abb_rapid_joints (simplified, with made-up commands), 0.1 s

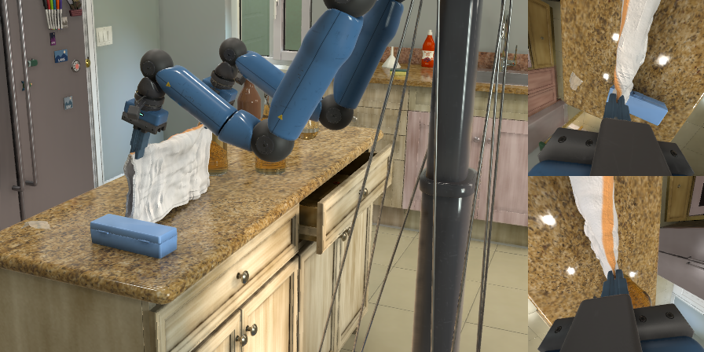R joints -10 15 110 -7 -103 -80, 573 -155 1118, 39 -4 -92, 92 -4 39, 2. L joints -1 21 103 2 -107 -91, 594 199 1119, 30 -3 -95, -95 5 -30, 2. Torso joints 845. Base. Camera -286 1694 1579, 33 -90 -29, -94 -35 0
T_ROB_R: MoveAbsJ [-9.9,15.3,110.1,-6.5,-102.9,-79.9], v10, fine, tool0;
T_ROB_R: g_MoveTo 2.2;
T_ROB_L: MoveAbsJ [-1.1,20.9,103.4,1.7,-106.8,-91.2], v10, fine, tool0;
T_ROB_L: g_MoveTo 2.3;
Set_torso [844.9];
Set_base [0.0,0.0,0.0];

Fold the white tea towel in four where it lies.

T_ROB_R: MoveAbsJ [-10.6,9.4,112.7,-6.0,-101.6,-78.8], v300, fine, tool0;
T_ROB_R: g_MoveTo 1.8;
T_ROB_L: MoveAbsJ [-1.1,14.5,106.9,1.6,-105.0,-91.3], v300, fine, tool0;
T_ROB_L: g_MoveTo 3.0;
